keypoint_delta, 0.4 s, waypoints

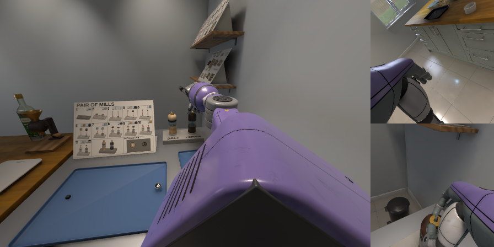R 40 290 819, -32 91 28, 68 1 74, 7, tips 18 31 106, 18 63 108, 7 44 67, -10 41 60. L -376 218 -499, 0 100 0, 96 0 -29, 96, tips 15 12 123, 21 -106 124, 4 -106 125, -13 -107 122. Base. Head -73 24. Camera 1354, 0 40 92, 100 0 0

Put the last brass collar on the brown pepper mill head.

R500501500471499469529500531t498465518i497537517m500499506r500499504 B500500500
